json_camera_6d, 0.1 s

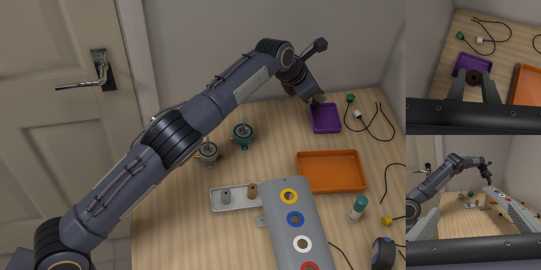R -69 400 561, 24 -73 64, 95 6 -29, 110. L 294 -105 1149, 62 32 72, 28 77 -58, 24. Base. Camera 999, -3 -59 -81
{"right": {"position": [-0.069, 0.400, 0.561], "rotation": [-0.177, -0.679, -0.713, 0.954, 0.059, -0.293], "gripper": 0.110}, "left": {"position": [0.294, -0.105, 1.149], "rotation": [0.733, -0.561, -0.386, 0.281, 0.766, -0.579], "gripper": 0.024}, "base": [0.000, 0.000, 0.000]}

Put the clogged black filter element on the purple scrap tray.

{"right": {"position": [-0.069, 0.400, 0.561], "rotation": [-0.178, -0.678, -0.713, 0.954, 0.058, -0.294], "gripper": 0.110}, "left": {"position": [0.323, -0.095, 1.177], "rotation": [0.715, -0.589, -0.376, 0.323, 0.756, -0.570], "gripper": 0.000}, "base": [0.000, 0.000, -0.001]}
